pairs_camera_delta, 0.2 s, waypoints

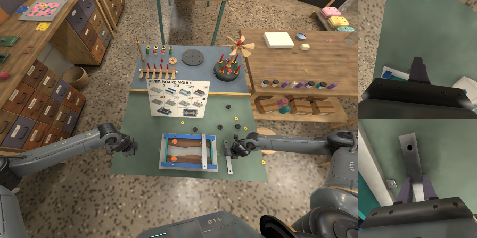R 345 243 843, 0 39 92, 100 1 0, 28. L -273 188 739, 0 39 92, -21 -90 38, 0. Base. Head -12 67. Camera 1706, 0 -39 -92

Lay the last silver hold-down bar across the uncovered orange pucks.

R: position x=+0 y=+0 z=+0 grip=-28 | L: position x=+0 y=+0 z=+0 grip=+1 | base forward=+0 left=+0 turn_left=+0.0
